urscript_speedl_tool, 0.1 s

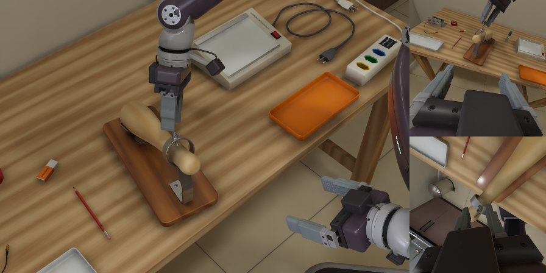R -74 837 784, -8 92 -39, 21 39 89, 34. L 177 793 548, -67 44 59, 65 -3 76, 94. Camera 1083, -1 75 66, 100 1 0

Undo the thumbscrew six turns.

speedl(in_tool([0.001, 0.005, -0.006, -0.03, -0.03, 2.25]), a=5) # right
rq_move(164) # right
speedl(in_tool([0.000, 0.000, 0.000, 0.00, 0.00, 0.00]), a=5) # left
rq_move(0) # left
